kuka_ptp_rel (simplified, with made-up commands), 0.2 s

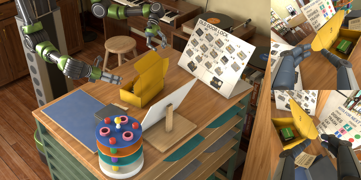R joints 11 14 84 54 -102 -4, 637 -133 206, 66 63 -42, 75 -50 43, 26, tips 0 -22 145, 12 21 146, -12 21 147. L joints 22 8 91 54 -103 -3, 611 231 207, 76 -49 -42, -65 -63 -43, 26, tips 0 22 145, 12 -21 147, -12 -21 147. Torso joints 788. Base. Camera 1597 -1097 1160, -53 60 -60, 77 64 -4

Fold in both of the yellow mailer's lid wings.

R: PTP_REL {A1 -2.37, A2 5.97, A3 -8.97, A4 -0.92, A5 0.22, A6 3.47}
R: GRIP(25.9)
L: PTP_REL {A1 -1.51, A2 7.38, A3 -10.40, A4 -1.15, A5 -2.02, A6 1.61}
